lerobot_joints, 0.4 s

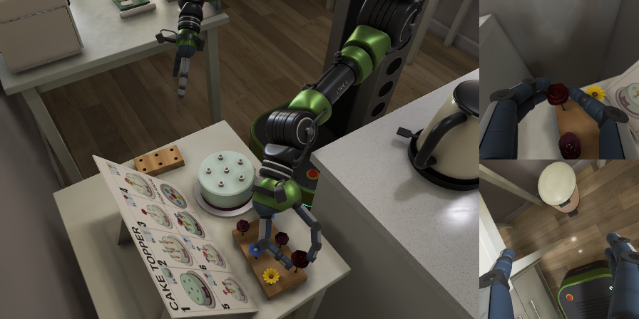R joints -3 -8 92 54 -54 90, 513 -112 28, 36 13 -92, -36 -89 -27, 126, tips 0 -75 146, 12 74 147, -12 74 147. L joints 17 7 76 -30 -29 133, 579 517 89, 15 87 -47, 92 -30 -25, 27, tips 0 22 145, 12 -20 146, -12 -24 147. Torso joints 560. Base. Camera 830 725 730, -34 -55 -77, -85 53 0
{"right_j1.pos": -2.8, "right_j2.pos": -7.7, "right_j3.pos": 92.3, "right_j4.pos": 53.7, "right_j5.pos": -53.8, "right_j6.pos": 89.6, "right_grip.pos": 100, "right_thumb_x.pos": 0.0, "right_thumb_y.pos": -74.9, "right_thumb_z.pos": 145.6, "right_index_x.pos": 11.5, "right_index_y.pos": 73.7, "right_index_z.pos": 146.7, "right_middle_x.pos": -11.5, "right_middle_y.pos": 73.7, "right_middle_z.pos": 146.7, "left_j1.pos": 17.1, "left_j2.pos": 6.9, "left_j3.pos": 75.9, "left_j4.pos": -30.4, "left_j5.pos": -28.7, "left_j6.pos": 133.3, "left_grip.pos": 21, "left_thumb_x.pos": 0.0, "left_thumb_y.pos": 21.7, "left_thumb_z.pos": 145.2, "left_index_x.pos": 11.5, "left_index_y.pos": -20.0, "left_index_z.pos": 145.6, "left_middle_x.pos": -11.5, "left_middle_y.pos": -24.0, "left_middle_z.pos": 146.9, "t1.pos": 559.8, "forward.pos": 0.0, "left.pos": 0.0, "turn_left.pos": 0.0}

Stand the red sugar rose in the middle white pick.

{"right_j1.pos": -2.8, "right_j2.pos": -7.7, "right_j3.pos": 92.4, "right_j4.pos": 53.7, "right_j5.pos": -53.8, "right_j6.pos": 89.6, "right_grip.pos": 100, "right_thumb_x.pos": 0.0, "right_thumb_y.pos": -74.8, "right_thumb_z.pos": 145.6, "right_index_x.pos": 11.5, "right_index_y.pos": 73.6, "right_index_z.pos": 146.8, "right_middle_x.pos": -11.5, "right_middle_y.pos": 73.6, "right_middle_z.pos": 146.8, "left_j1.pos": 18.1, "left_j2.pos": 3.5, "left_j3.pos": 87.9, "left_j4.pos": -15.6, "left_j5.pos": -34.2, "left_j6.pos": 115.8, "left_grip.pos": 9, "left_thumb_x.pos": 0.0, "left_thumb_y.pos": 15.9, "left_thumb_z.pos": 143.6, "left_index_x.pos": 11.5, "left_index_y.pos": -18.2, "left_index_z.pos": 145.4, "left_middle_x.pos": -11.5, "left_middle_y.pos": -14.1, "left_middle_z.pos": 144.0, "t1.pos": 559.8, "forward.pos": 0.0, "left.pos": 0.1, "turn_left.pos": 0.0}
